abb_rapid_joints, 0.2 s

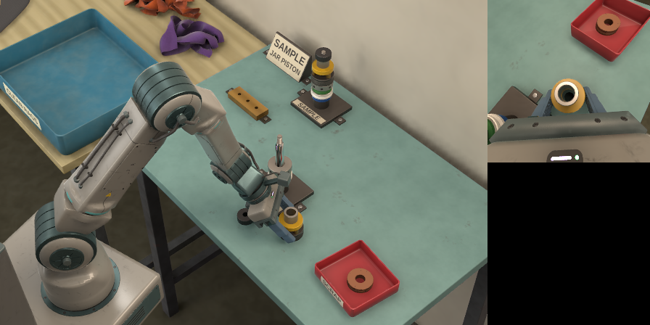R joints 45 33 22 131 -109 35 -37, 445 -281 23, 22 -54 -81, -93 -36 -1, 57. Torso joints 516. Camera -535 -871 1455, 55 40 -73, 55 -83 -4
MoveAbsJ [45.0,32.6,22.3,130.9,-108.6,35.4,-36.8], vmax, fine, tool0;
g_MoveTo 57.2;
Set_torso [515.9];

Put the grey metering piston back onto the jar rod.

MoveAbsJ [45.0,31.0,22.3,131.1,-106.7,34.6,-38.6], vmax, fine, tool0;
g_MoveTo 47.1;
